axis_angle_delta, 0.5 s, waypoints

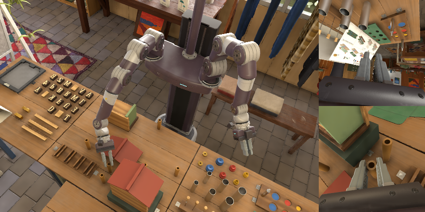R 688 -76 96, 55 57 -62, 72 -70 -1, 23. L 348 525 281, 50 58 -65, -76 65 1, 14. Base. Camera 1071 366 1352, -55 -26 -80, -50 87 6

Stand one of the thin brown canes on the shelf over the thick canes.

right position: 0.0 0.0 2.5; rotation: -0.08 -0.99 -0.07 0.6; gripper: 1.4
left position: -0.1 0.0 0.0
base: 0.0 0.0 0.0
